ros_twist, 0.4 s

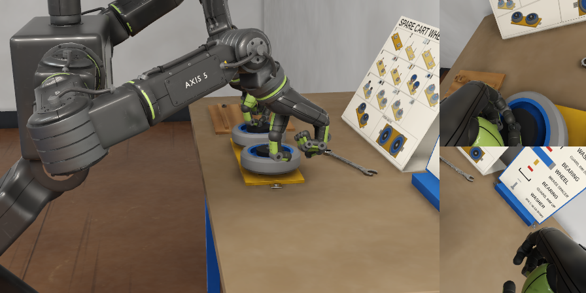R 425 -364 120, 0 0 -100, 96 27 0, 13, tips 18 27 107, 17 67 107, 7 43 74, -10 40 66, -22 39 59. L 425 105 46, 0 -1 -100, -67 -74 1, 2, tips 18 -33 106, 18 -57 108, 7 -44 70, -10 -40 62, -21 -39 56. Base. Camera 200 -1458 508, 8 95 -31, 100 -9 -2

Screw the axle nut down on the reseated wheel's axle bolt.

right_twist: {linear: {x: 0.000, y: 0.001, z: 0.001}, angular: {x: 0.00, y: 0.00, z: 0.00}}
right_gripper: {position: 0.014}
right_thumb: {thumb_x: 0.000, thumb_y: 0.000, thumb_z: 0.000}
right_index: {index_x: 0.000, index_y: 0.000, index_z: 0.000}
right_middle: {middle_x: 0.000, middle_y: 0.000, middle_z: 0.000}
right_ring: {ring_x: 0.000, ring_y: 0.000, ring_z: 0.000}
right_little: {little_x: 0.000, little_y: 0.000, little_z: 0.000}
left_twist: {linear: {x: 0.005, y: -0.004, z: -0.002}, angular: {x: 0.00, y: 0.01, z: -2.04}}
left_gripper: {position: 0.000}
left_thumb: {thumb_x: 0.000, thumb_y: 0.000, thumb_z: 0.000}
left_index: {index_x: 0.000, index_y: 0.000, index_z: 0.000}
left_middle: {middle_x: 0.000, middle_y: 0.000, middle_z: -0.008}
left_ring: {ring_x: 0.000, ring_y: -0.001, ring_z: -0.008}
left_little: {little_x: -0.001, little_y: 0.000, little_z: -0.006}
cmd_vel: {linear: {x: 0.000, y: 0.000}, angular: {z: 0.000}}
